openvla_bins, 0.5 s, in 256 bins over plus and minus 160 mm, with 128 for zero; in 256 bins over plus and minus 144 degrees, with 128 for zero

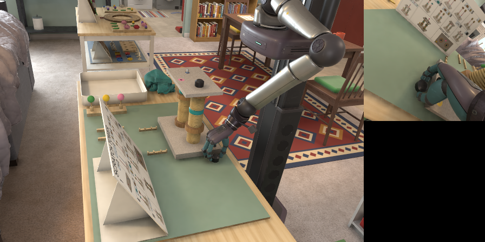R 135 142 1232, -7 86 51, -94 11 -32, 35, tips 15 22 125, 23 71 126, 7 73 125, -10 40 66, -22 39 59. Base. Camera 773, 8 -86 -51

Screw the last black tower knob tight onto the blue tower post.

127 129 128 128 128 128 81 128 127 128 128 126 127 128 121 128 128 128 128 128 128 128 128 128 128
